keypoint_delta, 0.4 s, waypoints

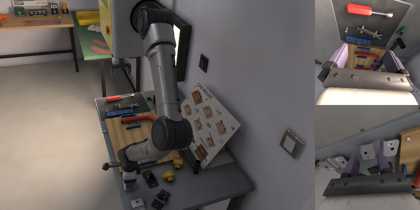R -72 944 714, 0 100 0, -20 0 98, 47. L -182 770 1384, 5 99 -13, 94 0 35, 94. Base. Camera 993, 3 58 81, 100 -6 0

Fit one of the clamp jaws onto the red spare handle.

R500525499 L500500500 B500500500
